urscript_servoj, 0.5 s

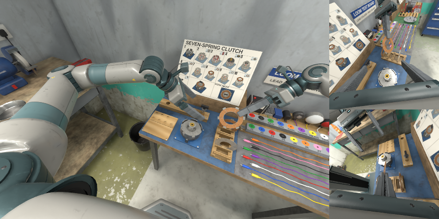R joints 85 46 -87 87 -49 76 -34, 600 -159 200, -28 66 -70, 85 -17 -49, 2. L joints 74 45 -72 128 -108 59 19, 550 34 225, 30 -64 -71, -90 -43 0, 127. Torso joints 716. Base. Camera 130 27 632, 63 24 -74, 35 -94 0
servoj([1.4760, 0.8004, -1.5229, 1.5139, -0.8635, 1.3293, -0.6018]) # right
rq_move(250) # right
servoj([1.2982, 0.7834, -1.2638, 2.2417, -1.8933, 1.0281, 0.3334]) # left
rq_move(2) # left
set_torso([0.716])
set_base([0.000, 0.000, 0.0000])

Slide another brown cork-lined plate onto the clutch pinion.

servoj([1.3807, 0.7067, -1.4948, 1.3620, -0.6061, 1.3992, -0.4533]) # right
rq_move(255) # right
set_base([0.000, 0.000, 0.0003])
